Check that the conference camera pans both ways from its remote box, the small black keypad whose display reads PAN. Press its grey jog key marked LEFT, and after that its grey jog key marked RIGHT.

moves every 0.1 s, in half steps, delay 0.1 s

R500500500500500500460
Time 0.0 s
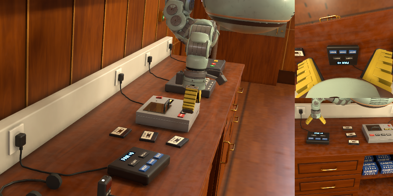C516 R545599580500600500475500403087e555548619

R489504504500500500460
R472508505497502501460
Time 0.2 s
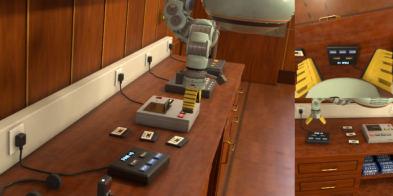C516 R545599580500600500475500403087e555548619

R451518507495504502500
R435528508493506501500
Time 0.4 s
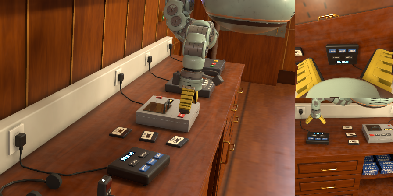C516 R541600580500600499474499403087e554549619

R426538509492506503460
R428544510492506503460
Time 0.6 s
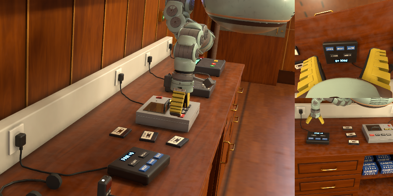C516 R534603581499600496472496404075e551551620

R434552510492506503460
R437554509492506503460
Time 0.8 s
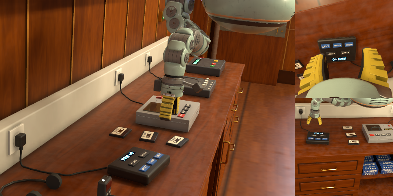C516 R527608582498600494470494405060e548555621

R438558507491506505460
R442562507491506505460
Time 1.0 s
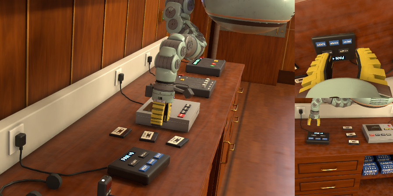C516 R520614583497600491468491406043e544558622

R448566508492504503462
R447566507490504502500
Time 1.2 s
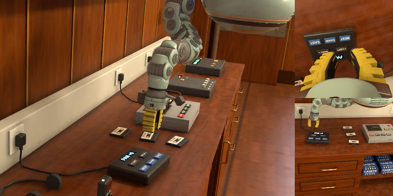C516 R515621584495599489466488407025e540562623

R451564507490506502500
R458558506492506503500
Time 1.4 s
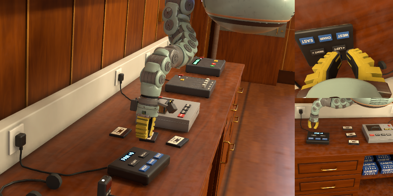C516 R509628585495599486465485408008e535566625

R468548503492504503500
R475534502
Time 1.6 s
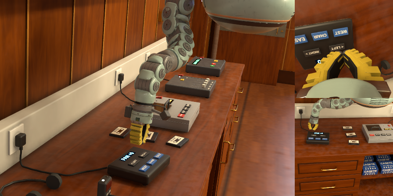C516 R505634585493599484463483409000e531570626

R487520501497502501500
hold
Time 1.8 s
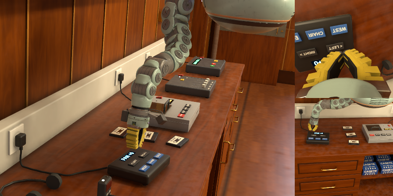C516 R503637586493598483463481409000e528572627

hold
R500500500
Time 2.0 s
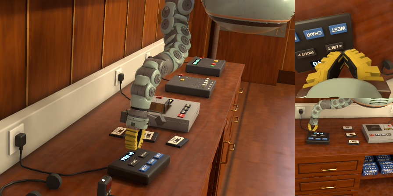C516 R503637585493598482462481410000e527572627

hold
R500508500
R501522503
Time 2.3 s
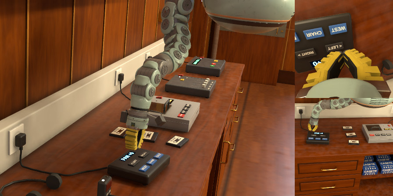C516 R503638585493598482462481410000e527572627

R501534503
R503542503500500500500
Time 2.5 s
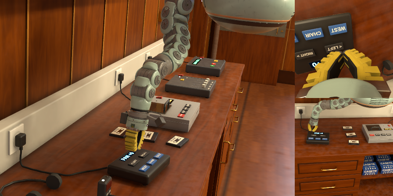C516 R503639585492598482462480410000e527573627

R500538500
R501530503
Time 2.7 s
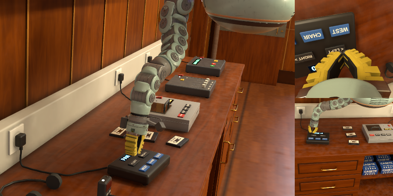C516 R503644586492598482462480410000e524574627

R498520499497500501500
R501520503
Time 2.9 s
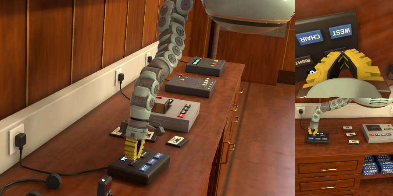C516 R503647586492598482462480410000e522575627

R500518500
R501516498
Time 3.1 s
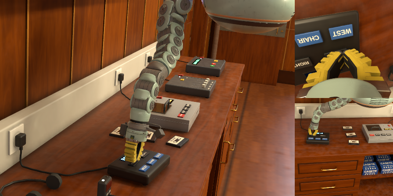C516 R503649586492598481462480410000e521576627

R501512498
hold
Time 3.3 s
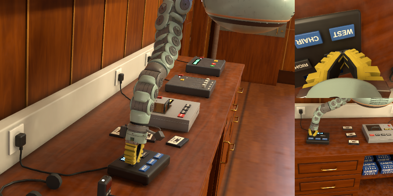C516 R503651586492598481462480410000e519576627

hold
hold
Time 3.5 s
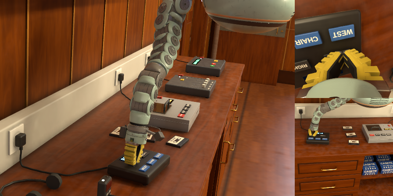C516 R503651586492598481462480410000e519575627

hold
hold
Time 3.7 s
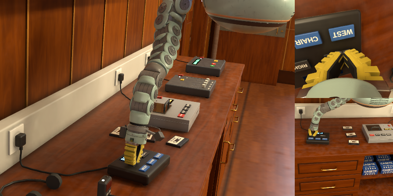C516 R503651586492598482462480410000e519575627

hold
R504490502
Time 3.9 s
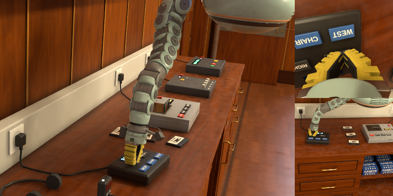C516 R503651586492598482462480410000e519575627

R506474507
R513468525
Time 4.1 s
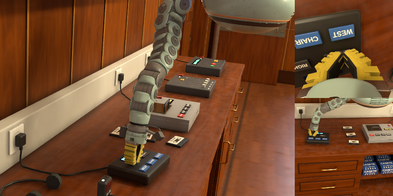C516 R503650586492598482462480410000e520576627

R520472548
R530488570
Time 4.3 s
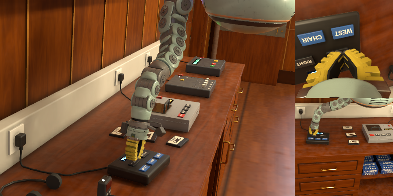C516 R504646588492598481462479410000e526576629

R533506578
R527518567
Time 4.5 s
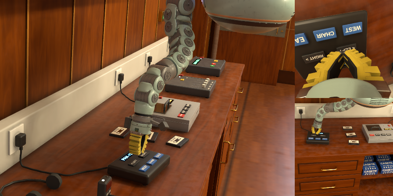C516 R507644594492598481462479410000e534577634

R518522543
R506520520
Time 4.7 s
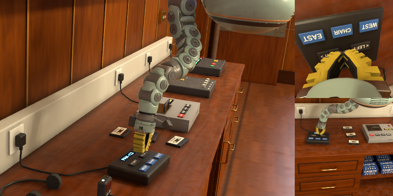C516 R510646602492598481462479410000e539578639

R503520508
R501518503
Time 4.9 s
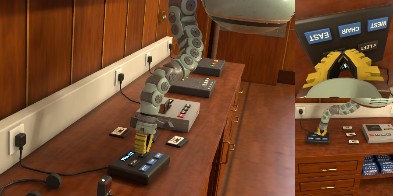C516 R511648604492598481462479410000e540579640

R499516502
hold
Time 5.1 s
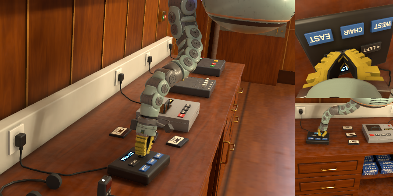C516 R511650604492598481462480410000e540580641

hold
hold
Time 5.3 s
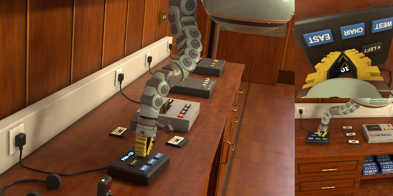C516 R511651604492598481462480410000e539580641

hold
R501486503500500500540
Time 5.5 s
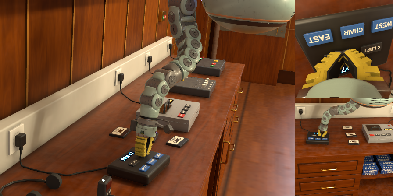C516 R511651604492598481462480410000e539580641

R501460503500500500540e521476492
R504430506499500502540e536456488
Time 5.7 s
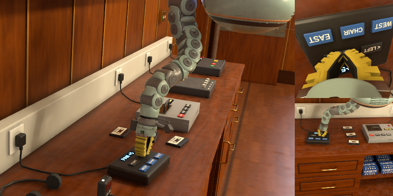C516 R511650604492598481462480410000e540579640

R506408511500500500540e541444492
R506398520500500500540e539444502
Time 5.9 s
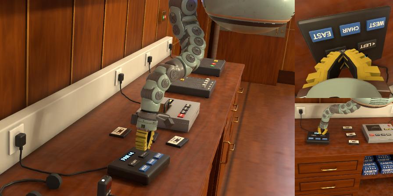C516 R511643605492598481462479410000e544575639

R509402528503500499540
R515420531503500499540e528464517
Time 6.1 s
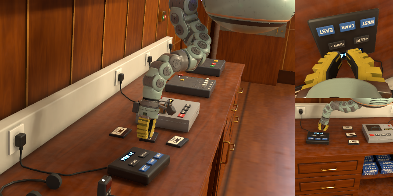C516 R511632606492598480462479410016e548569639

R513442525501500498540e517482521
R507468514501500498540e508496517
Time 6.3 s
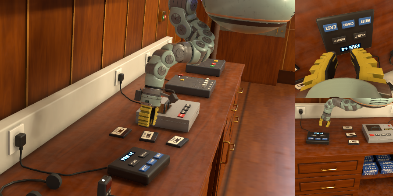C516 R513623610492598481462479410033e551565641

R503488503500500500540e502500505
R503498499502500501536
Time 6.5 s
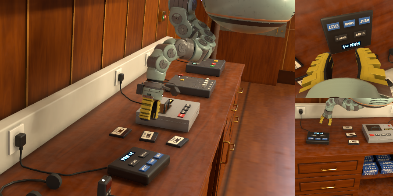C516 R513619611492598481462479410050e552564643

hold
hold
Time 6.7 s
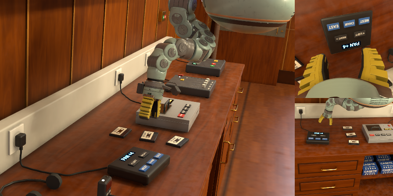C516 R514619611492598481462479410067e552564643

hold
hold
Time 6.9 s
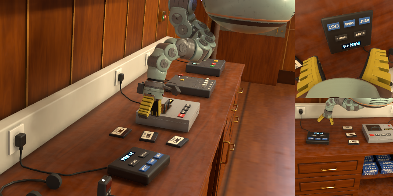C516 R514619611492598482462480410083e552564643

hold
hold
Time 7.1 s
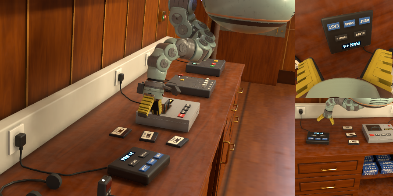C516 R514619611492598482462480410087e552564643

hold
hold
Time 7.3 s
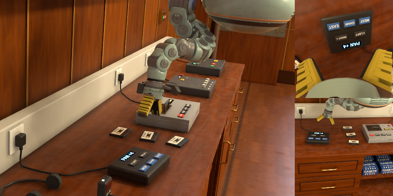C516 R514619611492598482462480410087e552564643

hold
hold
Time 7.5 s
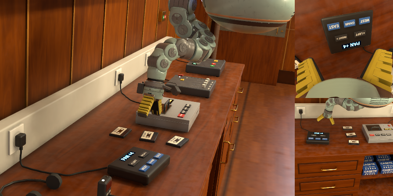C516 R514619611492598482462480410087e552564643

hold
hold
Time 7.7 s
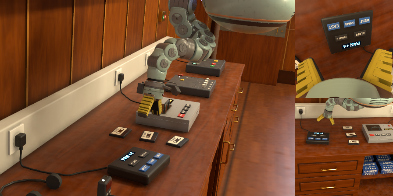C516 R514619611492598482462480410087e552564643

hold
hold
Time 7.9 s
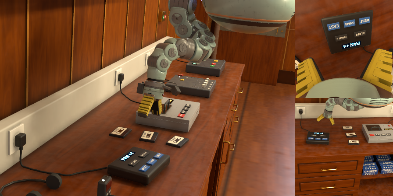C516 R514619611492598482462480410087e552564643

done
